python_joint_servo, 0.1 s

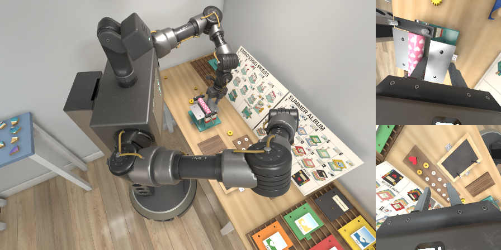R joints 108 15 -119 89 -66 18 79, 571 -157 211, 0 0 -100, -99 12 0, 40. L joints 93 39 -115 118 -65 6 100, 389 244 105, -24 -11 -97, 88 39 -26, 53. Torso joints 786. Base. Camera 250 -495 1027, -1 54 -84, 100 -4 -4
right.servo_j([1.889, 0.269, -2.085, 1.545, -1.151, 0.322, 1.384])
right.gripper.move(0.040)
left.servo_j([1.621, 0.685, -2.015, 2.055, -1.135, 0.107, 1.747])
left.gripper.move(0.053)
torso.move(0.786)
base.move(0.000, 0.000, 0.000)

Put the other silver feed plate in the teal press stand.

right.servo_j([1.889, 0.268, -2.085, 1.543, -1.151, 0.323, 1.383])
left.servo_j([1.619, 0.684, -2.016, 2.052, -1.134, 0.106, 1.745])
left.gripper.move(0.043)
base.move(0.000, 0.000, -0.001)
